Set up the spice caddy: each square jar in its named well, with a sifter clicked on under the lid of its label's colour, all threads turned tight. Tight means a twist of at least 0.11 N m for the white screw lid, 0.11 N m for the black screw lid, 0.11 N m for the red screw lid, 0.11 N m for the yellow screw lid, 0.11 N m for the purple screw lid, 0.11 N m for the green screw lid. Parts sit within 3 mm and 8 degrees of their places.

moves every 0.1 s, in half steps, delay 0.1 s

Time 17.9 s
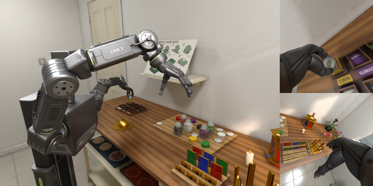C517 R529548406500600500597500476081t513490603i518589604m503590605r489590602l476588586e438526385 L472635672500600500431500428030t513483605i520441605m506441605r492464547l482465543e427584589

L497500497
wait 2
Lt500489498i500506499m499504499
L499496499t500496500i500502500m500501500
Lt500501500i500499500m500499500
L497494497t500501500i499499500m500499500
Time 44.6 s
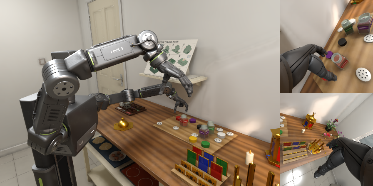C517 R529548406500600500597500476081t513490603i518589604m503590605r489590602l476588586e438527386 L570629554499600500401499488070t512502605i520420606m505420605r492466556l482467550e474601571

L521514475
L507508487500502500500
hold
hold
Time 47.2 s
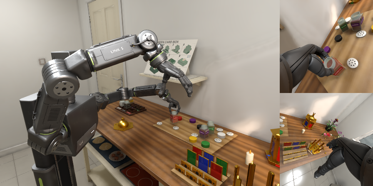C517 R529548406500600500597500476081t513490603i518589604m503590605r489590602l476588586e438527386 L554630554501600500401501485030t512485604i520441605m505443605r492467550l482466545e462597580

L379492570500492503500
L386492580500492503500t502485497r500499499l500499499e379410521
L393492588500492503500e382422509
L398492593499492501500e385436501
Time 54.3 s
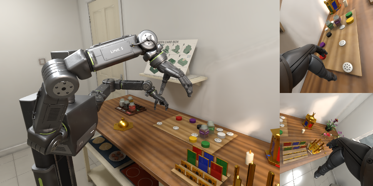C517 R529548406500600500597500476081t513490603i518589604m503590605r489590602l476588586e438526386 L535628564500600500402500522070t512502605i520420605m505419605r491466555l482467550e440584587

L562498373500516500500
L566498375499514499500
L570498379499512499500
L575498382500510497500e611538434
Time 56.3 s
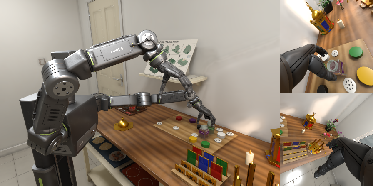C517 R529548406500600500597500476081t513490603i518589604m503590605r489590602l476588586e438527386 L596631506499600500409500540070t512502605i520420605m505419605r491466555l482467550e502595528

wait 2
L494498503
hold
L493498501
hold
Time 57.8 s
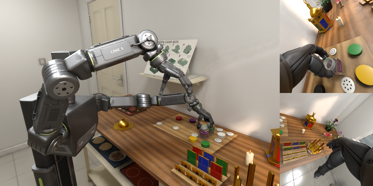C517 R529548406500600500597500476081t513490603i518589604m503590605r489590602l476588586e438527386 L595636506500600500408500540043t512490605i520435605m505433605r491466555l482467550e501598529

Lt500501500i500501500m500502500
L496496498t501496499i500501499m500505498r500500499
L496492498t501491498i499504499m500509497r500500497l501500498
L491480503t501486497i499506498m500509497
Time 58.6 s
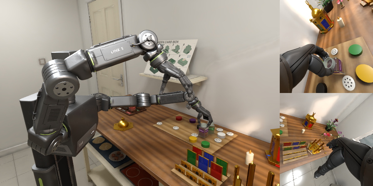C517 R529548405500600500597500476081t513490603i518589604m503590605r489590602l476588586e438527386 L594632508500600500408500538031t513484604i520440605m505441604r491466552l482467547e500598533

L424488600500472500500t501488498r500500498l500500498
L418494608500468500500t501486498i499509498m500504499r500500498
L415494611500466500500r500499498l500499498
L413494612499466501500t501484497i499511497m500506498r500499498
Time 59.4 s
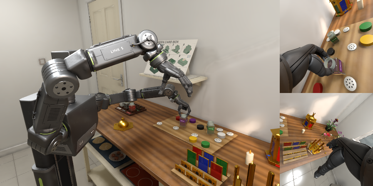C517 R529548406500600500597500476081t513490603i518589604m503590605r489590602l476588586e438526386 L569630541501600500400501505030t512484605i520442605m506442604r492465548l482466544e477599570

L416494612500466500500
L416494612499466501500
L415494614499464501500
L416494612500466503500
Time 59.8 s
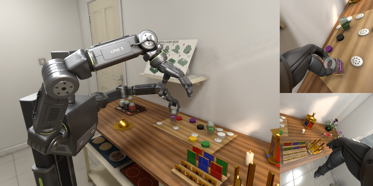C517 R529548406500600500597500476081t513490603i518589604m503590605r489590602l476588586e438526386 L556629560501600500401501485030t512484605i520442605m506442604r492465548l482466544e461594581

L416494612501466501500t503484497r500499499l500499499
L416494612501466501500e416462525
L416494612500466500500
L418492611500466500500
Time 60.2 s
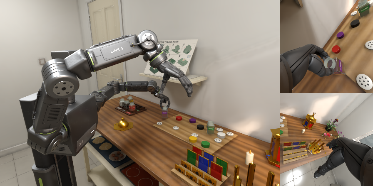C517 R529548406500600500597500476081t513490603i518589604m503590605r489590602l476588586e438526386 L542629579500600500406500466030t513485605i520442605m506443604r492465547l482465543e445586587

L418492611500466500500
L416494609501466501500
L415494611501466501500
L415494611501466501500
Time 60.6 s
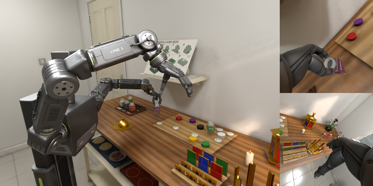C517 R529548406500600500597500476081t513490603i518589604m503590605r489590602l476588586e438527386 L528628597500600500414500448030t514485605i520442605m506443604r492465547l482465543e432581588

L418494611500466500500
L416492612500466500500
L418492611500466500500e462494498
L416494612501466501500e468498498
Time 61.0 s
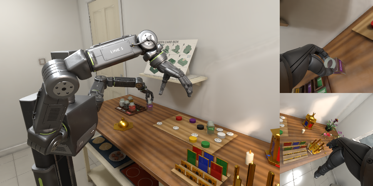C517 R529548406500600500597500476081t513490603i518589604m503590605r489590602l476588586e438527386 L515628616500600499426500433030t514485605i520442605m506443604r492465547l482465543e423576587

L418494611501466501500e472498496
L416494609501466501500
L416494609500466500500
L419494607501466499500t500484497i499511497r500499500
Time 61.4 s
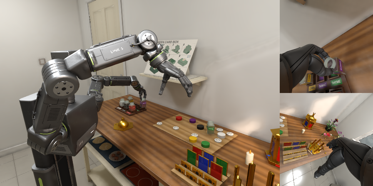C517 R529548406500600500597500476081t513490603i518589604m503590605r489590602l476588586e438527386 L501627635500600499441499420030t514485605i520442605m506443604r492465547l482465543e417576587

L424494600503468500500
L435500583503474500500
L450506564501480501500
L471512539
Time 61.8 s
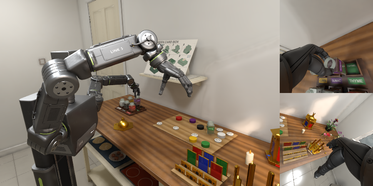C517 R529548406500600500597500476081t513490603i518589604m503590605r489590602l476588586e438527386 L488627652500600500456500410030t513485605i520442605m506443604r492464547l482465543e416576587

L482514519501492501500
L491508508t503484497
hold
hold
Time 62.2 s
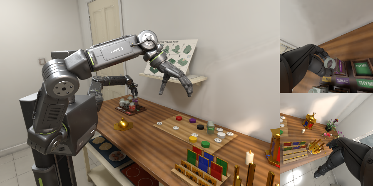C517 R529548406500600500597500476081t513490603i518589604m503590605r489590602l476588586e438527386 L484629657500600500461500408030t513485605i520442605m506443604r492464547l482465543e417577587

hold
hold
hold
L499498496
L500496494
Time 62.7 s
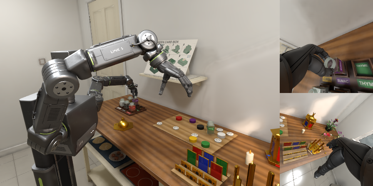C517 R529548406500600500597500476081t513490603i518589604m503590605r489590602l476588586e438527386 L484630657499600500462500408030t514485605i520442605m506443604r492464547l482465543e418577587

hold
hold
hold
hold
L496498501500504500500
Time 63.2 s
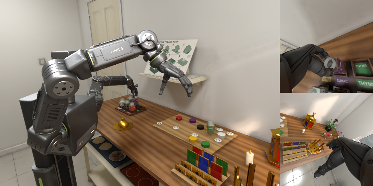C517 R529548406500600500597500476081t513490603i518589604m503590605r489590602l476588586e438527386 L485630657499600500462500408030t514485605i520442605m506443604r492464547l482465543e418577587

L494498503500506500500
L493500504
L494500503500504500500
L496500501
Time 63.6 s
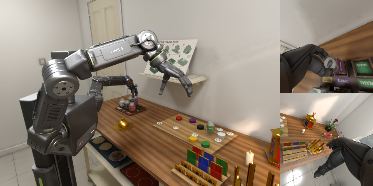C517 R529548406500600500597500476081t513490603i518589604m503590605r489590602l476588586e438527386 L484630658499600500459500409030t514485605i520442605m506443604r492464547l482465543e417577587

L497500500
L499502499
L499504499
L499506499
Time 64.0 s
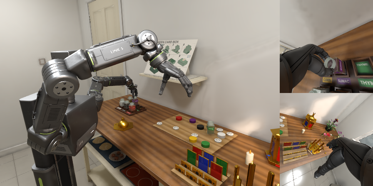C517 R529548406500600500597500476081t513490603i518589604m503590605r489590602l476588586e438527386 L484631658499600500459500409030t514485605i520442605m506443604r492464547l482465543e418578587

L497508497
L497510497
L497510497
L497510497
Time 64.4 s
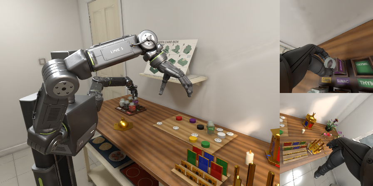C517 R529548406500600500597500476081t513490603i518589604m503590605r489590602l476588586e438527386 L484633658499600500459500409030t514485605i520442605m506443604r492464547l482465543e418578587

L499510496
L499510496
L499508496
L497506497
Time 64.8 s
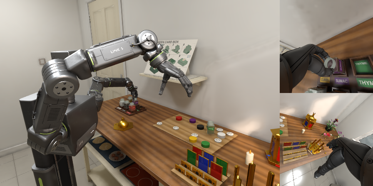C517 R529548406500600500597500476081t513490603i518589604m503590605r489590602l476588586e438527386 L484635658499600500459500409030t514485605i520442605m506443604r492464547l482465543e418578588

hold
hold
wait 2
Lt501492499i499506499m500502500
L499498499t500499500i500500501m500500501
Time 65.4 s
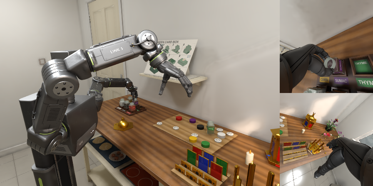C517 R529548406500600500597500476081t513490603i518589604m503590605r489590602l476588586e438527386 L484635657499600500459500409030t514485605i520443605m506443604r492464547l482465543e418579588

Lt500501500i500499500m500499500
L497494497t500501500i500498500m500498500
L500480494499502499500t500501500i500498500m500497500
L503464486500506497500t500502500i500497500m500497500
L514458465501514499500t500507499i500490499m500491500r500502502l500500502
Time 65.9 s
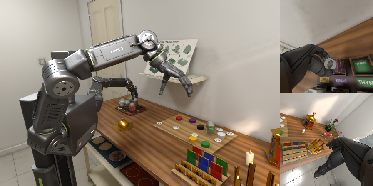C517 R529548406500600500597500476081t513490603i518589604m503590605r489590602l476588586e438527386 L484634657500600500458499409035t513488605i520440606m506440605r492464547l482465543e418578587

L524462438500524500500t500511500i500485500m500486501r500502503l500501502
L538472409500534500500t500514500i500482500m500482501r500501506l501502505
L551484388500542500500t500509500r500501505l500501503
L556492376500546500500
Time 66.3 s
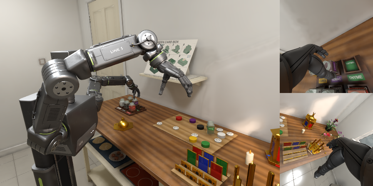C517 R529548406500600500597500476081t513490603i518589604m503590605r489590602l476588586e438527386 L489628647500600500446500416065t513500605i521422606m506424606r492466552l482467546e414576587

L559496370499548499500i499499500r500500502l500500501
L557500369499548499500r500500502l501500503
L557506369499548499500
L559514370497548500500
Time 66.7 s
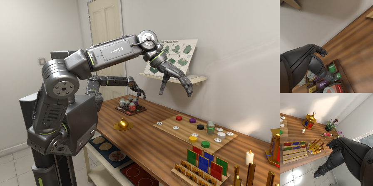C517 R529548406500600500597500476081t513490603i518589604m503590605r489590602l476588586e438527386 L500628626500600501426500433070t513502605i520420606m506420606r492466555l482467549e411574586

L559524370497548500500e521518508
L559530370497550500500
L557532371499548499500
L556532373499548499500
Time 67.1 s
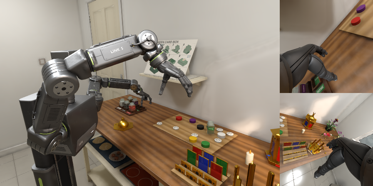C517 R529548406500600500597500476081t513490603i518589604m503590605r489590602l476588586e438527386 L510632605500600500410500456070t513502605i520420606m506420606r492466556l482467550e414576587

L557532374499548499500
L557532374500548500500
L557532374500548500500
L556530376500546500500
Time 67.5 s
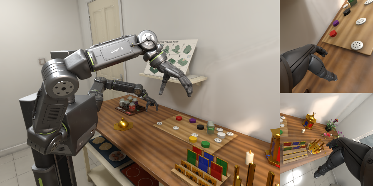C517 R529548406500600500597500476081t513490603i518589604m503590605r489590602l476588586e438526386 L520638584500600501402500482070t513502605i520420606m506420606r492466556l482467550e422579588

L551528383499544499500
L542526402499536499500
L532524423499528499500
L520520448499518499500
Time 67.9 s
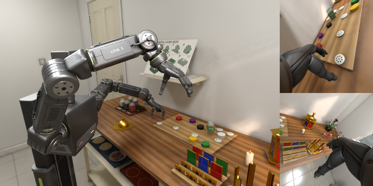C517 R529548406500600500597500476081t513490603i518589604m503590605r489590602l476588586e438526386 L529643566500600500400500506070t513502605i520420606m506420606r492466556l482467550e434583588

L511516468500512500500
L505510485
hold
hold
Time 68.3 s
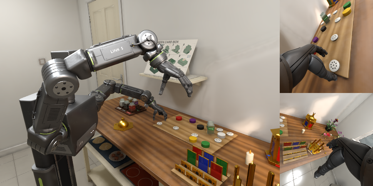C517 R529548406500600500597500476081t513490603i518589604m503590605r489590602l476588586e438526386 L531646561500600500401500513070t513502605i520420606m506420606r492466556l482467550e439585588

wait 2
Li499498500m499504499
Lt499503500i497496500m498520493
Lt500506499i495493499m499538477
Lt500507499i495494498m500536464
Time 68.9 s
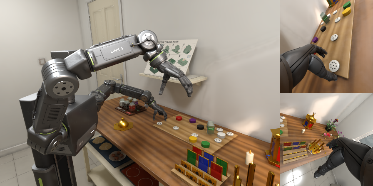C517 R529548406500600500597500476081t513490603i518589604m503590605r489590602l476588586e438526386 L531646561500600500401500513069t513503605i518417606m505427604r492466556l482467550e439586588

Lt500505499i496496499m503521467
Lm501507483
Lm500502494
Lm500500496
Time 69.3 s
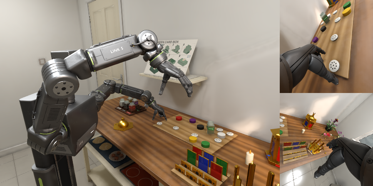C517 R529548406500600500597500476081t513490603i518589604m503590605r489590602l476588586e438526386 L531646561500600500401500513060t513510603i513412604m505463566r492466556l482467550e439585588

Lt500498501i500507502
L497506497t500493501i500513495
L497516497t500490498i500516490
L497524497t500489493i500511487
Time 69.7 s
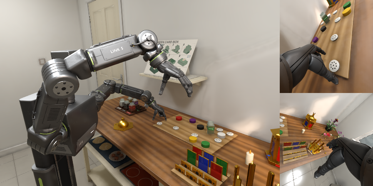C517 R529548406500600500597500476081t513490603i518589604m503590605r489590602l476588586e438526386 L531646561500600500401500513055t513508604i513419605m505463562r492466556l482467550e439586588

L497526497t500492494i499503494
L496526498i500501497
L496526498t501501491
L497526497t499500490
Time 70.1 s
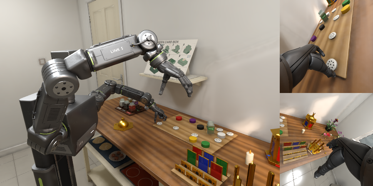C517 R529548406500600500597500476081t513490603i518589604m503590605r489590602l476588586e438526386 L531651561500600500401499513035t513494604i512429593m505463562r492466556l482467550e440586588

L499526499t500498493
L499524499t500498497i500501499
L499520499t500497501i500504499m500500499r500500499l500500499
L499512499t500500499i500499500m500501500r499500500l500501500
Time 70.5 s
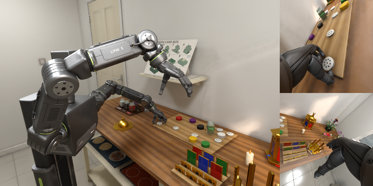C517 R529548406500600500597500476081t513490603i518589604m503590605r489590602l476588586e438526386 L531655561500600500401500513034t513493593i513430592m505463562r492466556l482467550e441587587

Lt499498498
Lm500500501
L500508500499500499500t501498499i500499500
Lr501500500
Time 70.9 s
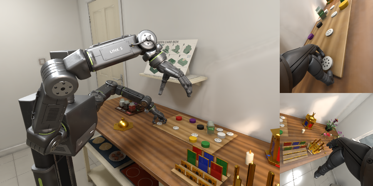C517 R529548405500600500597500476081t513490603i518589604m503590605r489590602l476588586e438526386 L531656560499600500401499513033t512492591i513431591m505464562r491466555l482468550e442587587

Li499499501
Lt502499500
Lt502494499i500505500
Lt502489499i501511500
Lt502488500i502512501
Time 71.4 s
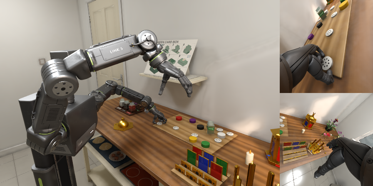C517 R529548405500600500597500476081t513490603i518589604m503590605r489590602l476588586e438527386 L531656560500600500401500513030t512490591i513431591m505463563r492466556l482468550e442587587

Lt501490500i501512501
Lt500501500i500501500m500500499l500499500
Lt500500499i500502499m500500497r500500498l500499498
L493498504
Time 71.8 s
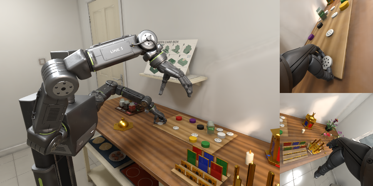C517 R529548405500600500597500476081t513490603i518589604m503590605r489590602l476588586e438526386 L532656560501600500401501513022t513484591i513436592m505463563r492466556l482468550e442587587

L491482508501498501500t500498500i500504500m500500497r500500497
L484466526501492501500m500500497l500500498
L473456547500486500500e455484507
L458454572500478500500m500500498r499499498l500500498
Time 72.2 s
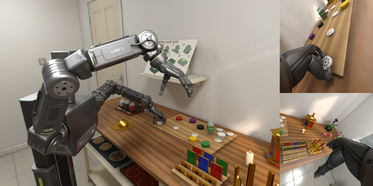C517 R529548406500600500597500476081t513490603i518589604m503590605r489590602l476588586e438526386 L531654562500600500401500512023t513485591i513436591m505463559r492466553l482467548e440586588

L446456595500472500500l500499499
L442456607500468500500
L440456614500468500500
L439456616500468500500
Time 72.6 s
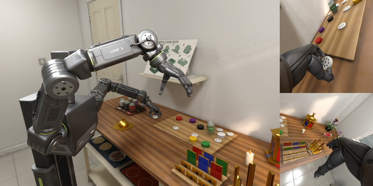C517 R529548406500600500597500476081t513490603i518589604m503590605r489590602l476588586e438527386 L523647576500600500400500497023t513486591i513436591m505463557r491466551l482466546e429582588

L439454616500466500500
L439454616500466500500
L439454616501466501500e448486491
L439454616501466501500
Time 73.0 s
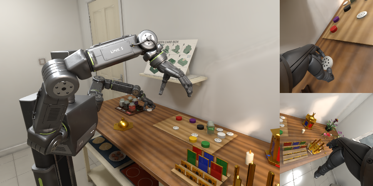C517 R529548406500600500597500476081t513490603i518589604m503590605r489590602l476588586e438527386 L513640595500600499402500478023t513486591i513436591m505463557r491466551l482466546e418577587

L437456614501466501500
L437460614500466500500
L437466617501466499500
L436476618503466500500
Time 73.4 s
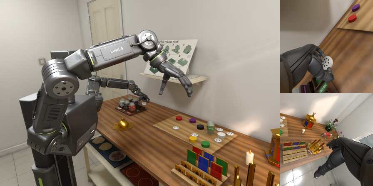C517 R529548406500600500597500476081t513490603i518589604m503590605r489590602l476588586e438527386 L503633615500600499408499460023t513486591i513436591m505463557r491466551l482466546e411575586

L436486621503466500500t500497499
L436494621501464501500t500496499i501504499
L436498621500464500500m500500499r500499499l501500499
L436498621500464500500
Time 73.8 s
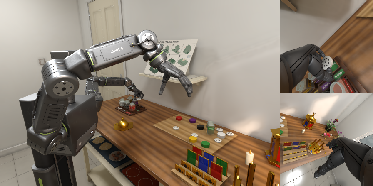C517 R529548406500600500597500476081t513490603i518589604m503590605r489590602l476588586e438527386 L493630635500600500418500443023t513485590i513436591m505463557r491466551l482466546e409575585

L436498621503464500500
L436498618503466500500
L440500614503466500500
L446506600501470501500
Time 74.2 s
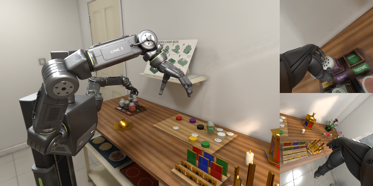C517 R529548406500600500597500476081t513490603i518589604m503590605r489590602l476588586e438527386 L482630655500600499431499427023t513485590i514437591m505463556r491465550l482466545e413578587

L457512579503476500500
L469516554503484500500
L482518531503490500500
L491514514
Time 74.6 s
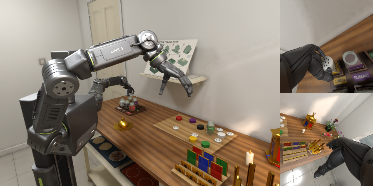C517 R529548406500600500597500476081t513490603i518589604m503590605r489590602l476588586e438527386 L474632670500600499443499418023t513485590i514437591m505463556r491465550l482466545e420583588

L497508506501498501500t501497500
Li500503499
Lm500500501l500500501
Lt500497499r500500501
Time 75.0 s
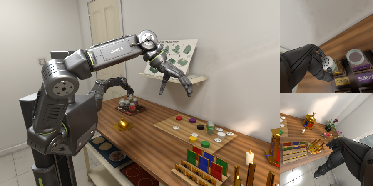C517 R529548406500600500597500476081t513490603i518589604m503590605r489590602l476588586e438527386 L473634672500600500445500417023t514485591i514437591m505463556r491465550l482466545e423584589

L497498497
hold
hold
L494500497
